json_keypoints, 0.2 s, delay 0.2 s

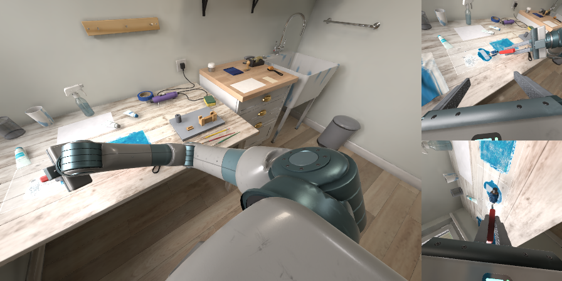R 641 145 128, 67 46 -58, -70 12 -71, 17. L 563 359 185, 45 -63 -63, -62 -73 30, 128. Base. Camera 113 -53 549, 50 -48 -72, -69 -72 0
{"right": {"points": [560.8, 90.1, 197.6, 653.9, 143.2, 140.6, 628.3, 147.6, 114.7]}, "left": {"points": [509.6, 435.4, 260.3, 517.6, 305.3, 206.6, 608.8, 413.3, 162.6]}, "base": [0.0, 0.0, 0.000]}

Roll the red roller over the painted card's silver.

{"right": {"points": [551.3, 47.7, 191.9, 638.7, 101.9, 129.3, 624.8, 104.3, 115.1]}, "left": {"points": [509.6, 435.3, 260.3, 517.6, 305.2, 206.5, 608.8, 413.3, 162.6]}, "base": [0.2, 0.2, 0.000]}
